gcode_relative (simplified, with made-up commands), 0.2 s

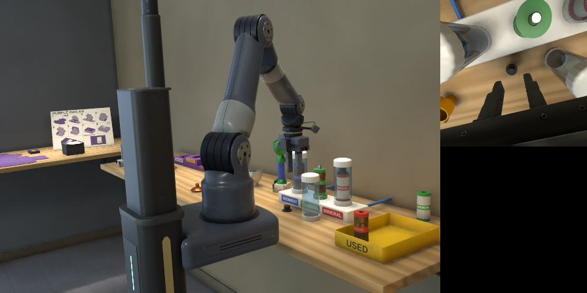R 444 179 145, 1 1 -100, 1 -100 -1, 34. Base. Camera -588 -1045 503, 51 84 -16, 85 -52 -5

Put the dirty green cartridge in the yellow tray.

G91 G1 X18.7 Y-11.4 Z24.8 A0.0 B0.0 C0.0 S55.9
